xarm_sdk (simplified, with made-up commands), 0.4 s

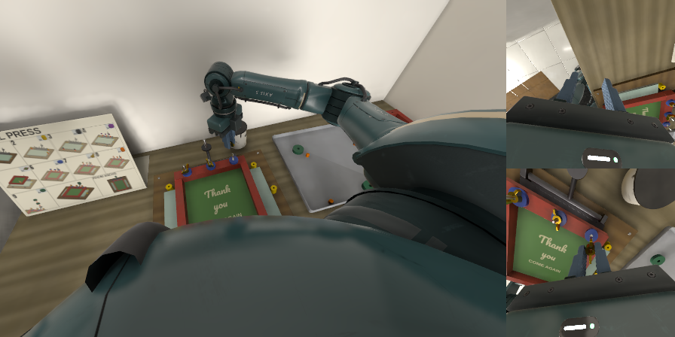R 488 -183 962, 0 0 -100, 49 -87 1, 17. L 318 351 1036, -1 0 -100, 71 -71 -1, 45. Base. Head -31 53. Camera 93 -38 1365, 52 -31 -80, -51 -86 0
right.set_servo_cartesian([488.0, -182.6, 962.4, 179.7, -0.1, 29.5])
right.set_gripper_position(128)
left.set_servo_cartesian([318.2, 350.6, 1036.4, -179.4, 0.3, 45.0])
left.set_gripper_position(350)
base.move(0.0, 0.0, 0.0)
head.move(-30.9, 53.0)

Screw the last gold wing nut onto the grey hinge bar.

right.set_servo_cartesian([485.4, -185.0, 937.1, 179.7, -0.1, 29.5])
right.set_gripper_position(0)
base.move(0.0, -0.1, 0.0)
